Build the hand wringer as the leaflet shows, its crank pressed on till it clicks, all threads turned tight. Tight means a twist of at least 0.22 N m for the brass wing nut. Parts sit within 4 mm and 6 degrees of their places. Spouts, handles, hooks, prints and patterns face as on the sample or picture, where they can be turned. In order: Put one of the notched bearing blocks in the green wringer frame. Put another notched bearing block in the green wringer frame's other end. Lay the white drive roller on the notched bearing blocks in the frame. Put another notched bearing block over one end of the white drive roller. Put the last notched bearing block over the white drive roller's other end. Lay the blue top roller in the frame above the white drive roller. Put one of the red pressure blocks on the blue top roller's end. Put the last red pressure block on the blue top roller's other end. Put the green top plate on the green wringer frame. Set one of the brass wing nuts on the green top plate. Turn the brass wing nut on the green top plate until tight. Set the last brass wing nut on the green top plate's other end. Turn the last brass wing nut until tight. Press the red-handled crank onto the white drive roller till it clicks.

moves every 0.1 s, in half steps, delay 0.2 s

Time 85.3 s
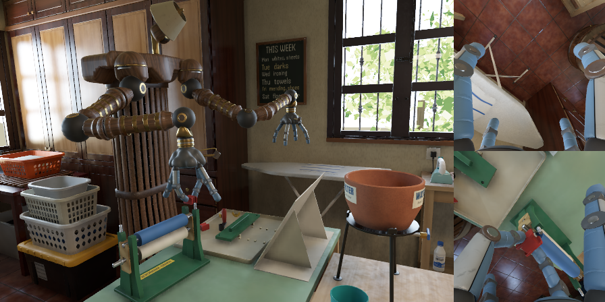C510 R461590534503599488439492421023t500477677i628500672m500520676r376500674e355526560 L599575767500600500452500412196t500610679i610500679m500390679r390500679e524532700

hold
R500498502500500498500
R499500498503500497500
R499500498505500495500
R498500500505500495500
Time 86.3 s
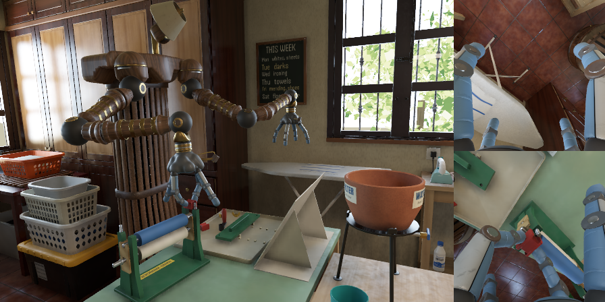C510 R461593533506599491438496421023t500477677i628500672m500520676r377500674e354528561 L599575767500600500452500412196t500610679i610500679m500390679r390500679e524532700

R500500502
hold
R499498504
R499498504
R497508503
R498520501498498500500e504504499
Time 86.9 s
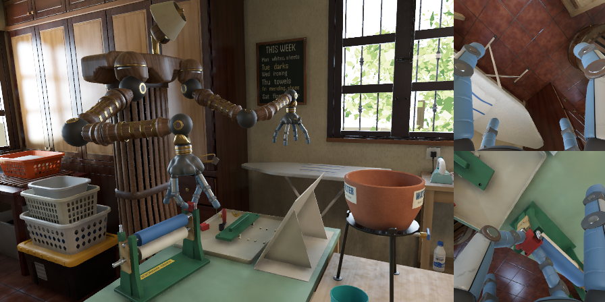C510 R461595533506599490438496421023t500477677i628500672m500520676r377500674e354529562 L599575767500600500452500412196t500610679i610500679m500390679r390500679e524532700

R500522502
R500514502t500507496i501500499m500492496r495500497
R499506504t500502499m500497499r498500499
Rt500499500i501500500m500501500r499500500
Rt500499500r501500501
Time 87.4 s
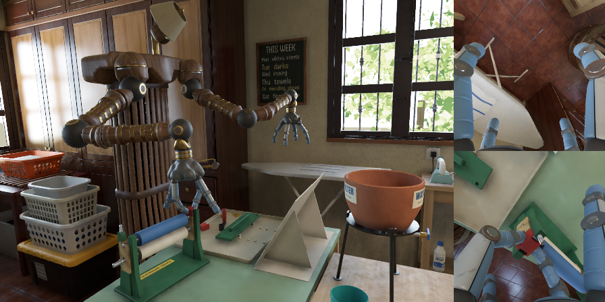C510 R460599533506599490439496421023t500477677i626500673m500520676r376500674e354531562 L599575767500600500452500412196t500610679i610500679m500390679r390500679e524532700

Rt500499500m500502500
Rm500501500
R499496504t500499500i504500498m500502500r496500498
R499476506i503500499
R500456510500496500500
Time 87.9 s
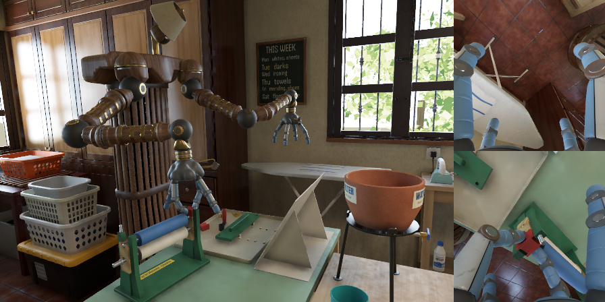C510 R460599533506599490439496421028t500475677i628500672m500523676r377500675e353531562 L599575767500600500452500412196t500610679i610500679m500390679r390500679e524532700

R500450525502486500500t500499501i508500494m500503502r489500492
R502456542502476500500t500496501i511500492m500506502r488500491e505474489
R504476552501470502500t500495501i509500493m500506502r485500489e502480492
R504496559503466503500m500505501r489500491e505494497
R505514563504466501500i507500493r492500494e506506501
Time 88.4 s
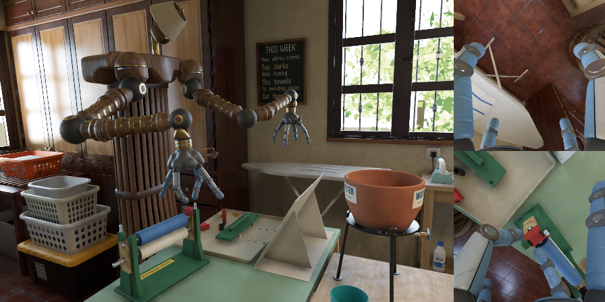C510 R461589540507599492452496412037t500471678i638500665m500528678r362500664e352525561 L598575767500600500452500412196t500610679i610500679m500390679r390500679e524532700

R505524563504466501500i507500494e503512503
R505530563504464499500e505514503
R505534563504464499500r499500499
R504538561502464499500r499500499
R504540563502464499500
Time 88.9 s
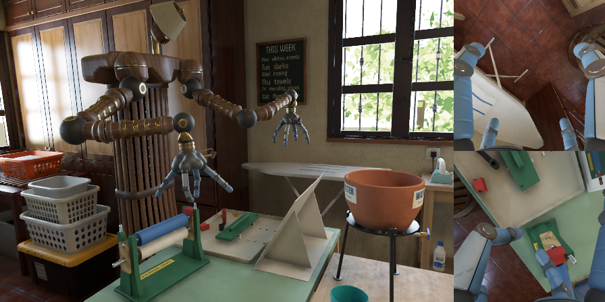C510 R463595555509600497481499402041t500469679i646500658m500530679r355500658e352527561 L599575767500600500452500412196t500610679i610500679m500390679r390500679e524532700

R504542563502464499500
R506542561502466499500e512516503
R506544561502466499500e512514503
R504544563503464497500e511516505
R504544563503464497500e513518505
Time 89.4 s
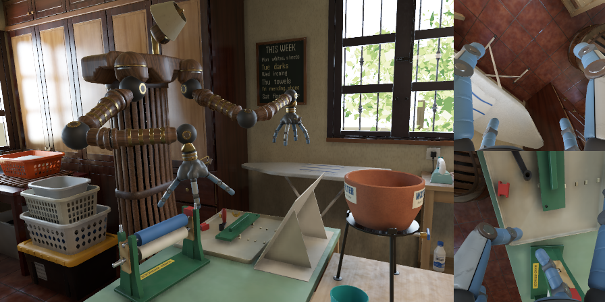C510 R464607572510599502515500401042t500469679i646500658m500530679r354500658e353532563 L598575767500600500452500412196t500610679i610500679m500390679r390500679e524532700

R504542563503466497500e516518504
R505542563503466497500
R504544561501464496500
R504542561501466494500
R503538556501468494500
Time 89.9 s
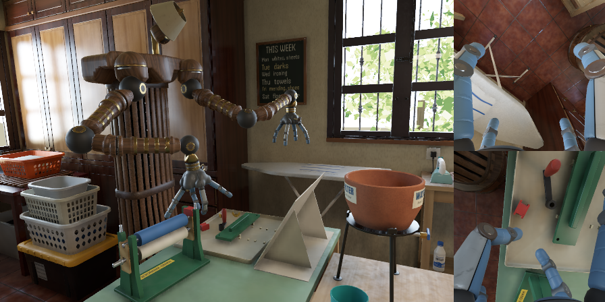C510 R466620588511599508547501412042t500469679i646500658m500530679r354500658e355537565 L598575767500600500452500412196t500610679i610500679m500390679r390500679e524532700

R504530544503476497500
R503520532502484499500
R500510516500492498500
hold
hold
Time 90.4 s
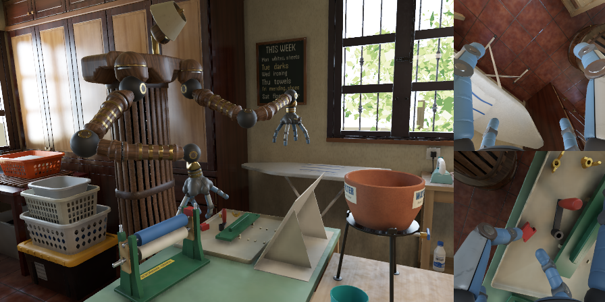C510 R467629600512599512567500425042t500469679i646500658m500530679r354500658e358541566 L599575767500600500452500412196t500610679i610500679m500390679r390500679e524532700

R498496501500500500500
hold
R500498502
R500508502
R497526503e508508502
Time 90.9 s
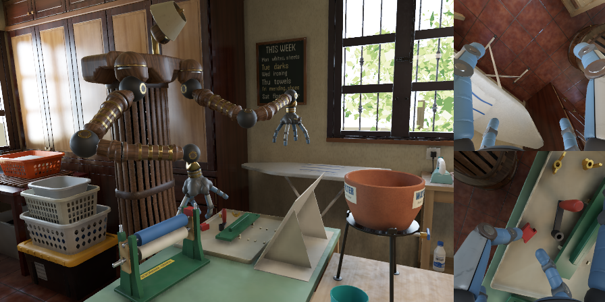C510 R467629600513599512567500425042t500469679i646500658m500530679r354500658e358541566 L599575767500600500452500412196t500610679i610500679m500390679r390500679e524532700

R497540503
R497546503
R499540504t500504500m500496500
R500528502
R498514501t500504500m500495500
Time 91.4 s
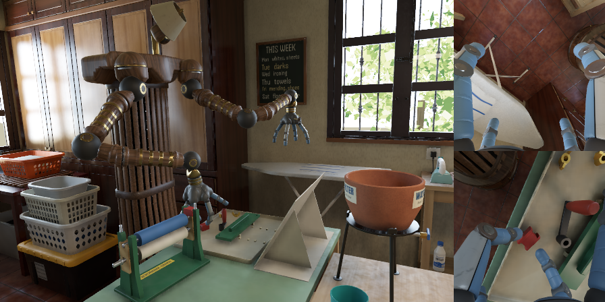C510 R467639600513598512567500425040t500470679i646500658m500530679r354500658e359545568 L599575767500600500452500412196t500610679i610500679m500390679r390500679e524532700

R498504501t500502499m500496498r501500501
Rt500506498i495500504m500491496r506500505
R500504500t500510496i493500506m500486493r508500506
Rt500511495i492500506m500486493r508500506
Ri492500506r508500506
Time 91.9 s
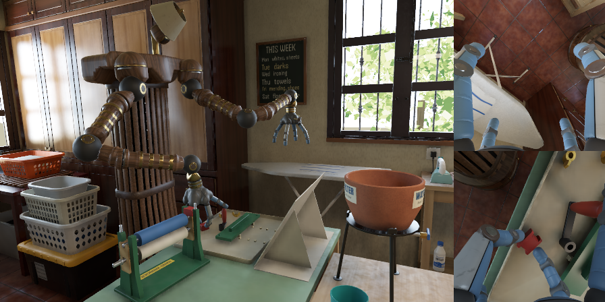C510 R466640601512598512567501425028t500475678i643500660m500522676r357500660e359546569 L598575768500600500452500412196t500610679i610500679m500390679r390500679e524532700

R500490498t500506497i492500506m500496498r508500506
R498466500t500502499i492500505m500501501r508500505
R496438499i493500505r507500504e495470485
R491410494498504500500i496500502m500499500r503500502e493456478
R485398484500508500500t500502500m500497499
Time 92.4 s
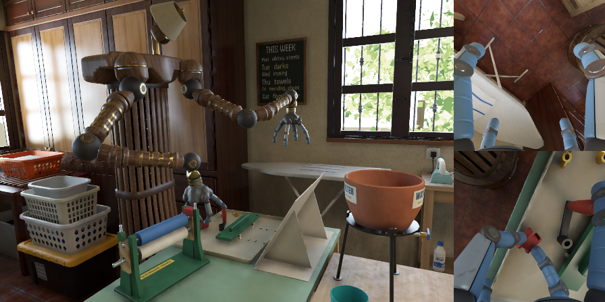C510 R466634600513599512567500425020t500479676i630500669m500519675r371500670e358543567 L599575767500600500452500412196t500610679i610500679m500390679r390500679e524532700

R477398474500510502500t500502499i498500501m500496498r501500501
R467408459500514502500t500496503i518500487m500506504r483500487
R456424444501522502500t500499503m500503504
R446442432501528502500m500503504e441460504
R439460422499530504500t500504501m500499502e438462510
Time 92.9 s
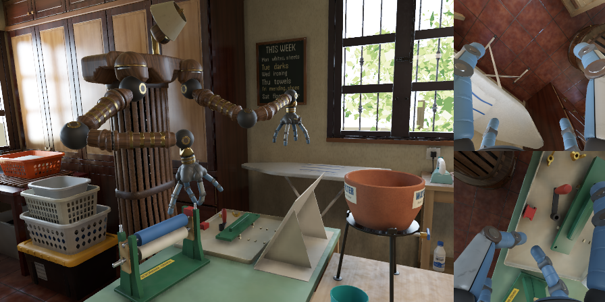C510 R460611592513599510559500419021t500478677i637500665m500519676r364500665e351532564 L599575767500600500452500412196t500610679i610500679m500390679r390500679e524532700

R438470415499530504500t500504498i500500499m500495497r499500500e441470515
R459480441500522502500t500502500i500500499m500499500r499500500
R484492480
Rt500499501
Ri501500500
